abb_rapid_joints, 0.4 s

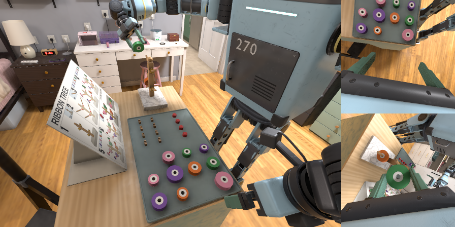R joints 96 77 -93 70 134 -105 -49, 363 -494 270, -26 68 -68, -60 43 67, 57. L joints 64 67 -58 107 98 -85 110, 395 316 191, -9 -36 -93, -97 26 0, 110. Torso joints 509. Base. Camera 637 368 530, -39 -68 -62, -88 47 4
T_ROB_R: MoveAbsJ [96.4,76.6,-93.3,69.6,133.7,-105.5,-48.6], vmax, fine, tool0;
T_ROB_R: g_MoveTo 56.6;
T_ROB_L: MoveAbsJ [64.4,66.7,-58.0,106.6,97.5,-84.8,110.5], vmax, fine, tool0;
T_ROB_L: g_MoveTo 110.0;
Set_torso [509.4];
Set_base [0.0,0.0,0.0];

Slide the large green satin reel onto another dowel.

T_ROB_R: MoveAbsJ [93.8,80.0,-93.8,73.8,134.0,-102.6,-50.1], vmax, fine, tool0;
T_ROB_R: g_MoveTo 46.8;
Set_base [0.1,0.0,0.0];
